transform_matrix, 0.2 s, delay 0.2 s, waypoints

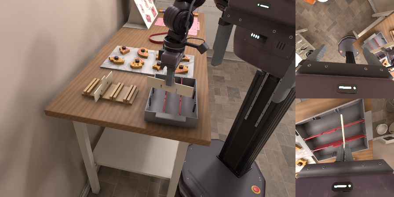R 401 -132 120, 0 0 -100, 81 59 0, 3. L 489 152 330, 0 0 -100, 0 -100 0, 110. Base. Camera 777 297 493, -44 -65 -63, -85 53 4
right matrix: -0.589 0.808 0.003 0.401 0.808 0.589 0.003 -0.132 0.001 0.004 -1.000 0.120; gripper: 0.003
left matrix: 1.000 0.000 -0.002 0.489 0.000 -1.000 0.001 0.152 -0.002 -0.001 -1.000 0.330; gripper: 0.110
base: 0.000 0.000 0.000

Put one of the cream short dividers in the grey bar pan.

right matrix: -0.745 0.667 0.001 0.389 0.667 0.745 0.000 -0.115 -0.001 0.000 -1.000 0.118; gripper: 0.000
left matrix: 1.000 0.000 -0.001 0.489 0.000 -1.000 0.000 0.152 -0.001 0.000 -1.000 0.330
base: 0.000 0.000 0.001
